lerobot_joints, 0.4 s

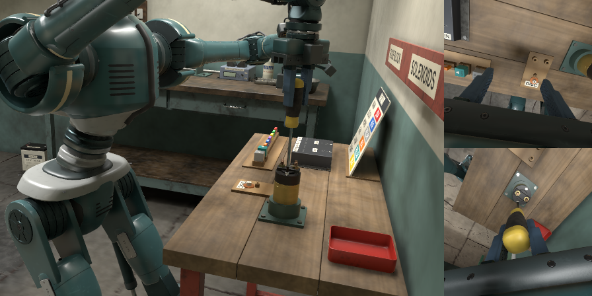R joints 127 -6 -115 65 -44 83 91, 462 76 273, 0 1 -100, 52 86 1, 29. L joints 92 66 -79 116 -83 102 -117, 392 290 182, -1 1 -100, 20 -98 -1, 78. Torso joints 406. Base. Camera 705 -766 428, -41 86 -30, 89 45 6
{"right_j1.pos": 127.0, "right_j2.pos": -5.9, "right_j3.pos": -115.1, "right_j4.pos": 65.2, "right_j5.pos": -44.3, "right_j6.pos": 83.2, "right_j7.pos": 91.2, "right_grip.pos": 26, "left_j1.pos": 91.9, "left_j2.pos": 66.0, "left_j3.pos": -78.8, "left_j4.pos": 116.3, "left_j5.pos": -83.3, "left_j6.pos": 101.9, "left_j7.pos": -117.2, "left_grip.pos": 71, "t1.pos": 406.2, "forward.pos": 0.0, "left.pos": 0.0, "turn_left.pos": 0.0}

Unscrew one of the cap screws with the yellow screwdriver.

{"right_j1.pos": 122.5, "right_j2.pos": -4.5, "right_j3.pos": -108.0, "right_j4.pos": 65.0, "right_j5.pos": -52.0, "right_j6.pos": 86.8, "right_j7.pos": 44.3, "right_grip.pos": 0, "left_j1.pos": 91.9, "left_j2.pos": 66.0, "left_j3.pos": -78.8, "left_j4.pos": 116.3, "left_j5.pos": -83.2, "left_j6.pos": 101.9, "left_j7.pos": -117.2, "left_grip.pos": 71, "t1.pos": 406.0, "forward.pos": -0.3, "left.pos": 0.1, "turn_left.pos": 0.0}
